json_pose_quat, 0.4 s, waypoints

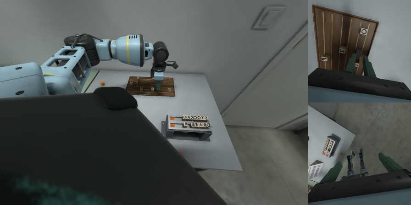R 402 -158 394, 0 0 -100, 0 -100 0, 110. L 497 398 51, 0 0 -100, -69 -72 0, 22. Base. Head 50 51. Camera 173 58 478, 41 48 -78, 76 -65 0
{"right": {"position": [0.402, -0.158, 0.394], "rotation": [0.001, -1.000, 0.000, -0.001], "gripper": 0.110}, "left": {"position": [0.497, 0.398, 0.051], "rotation": [0.001, -0.927, 0.375, 0.001], "gripper": 0.022}, "base": [0.000, 0.000, 0.000], "head": [0.865, 0.893]}

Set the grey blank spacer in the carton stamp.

{"left": {"position": [0.500, 0.400, 0.027], "rotation": [0.001, -0.929, 0.371, 0.001], "gripper": 0.026}, "head": [0.863, 0.892]}
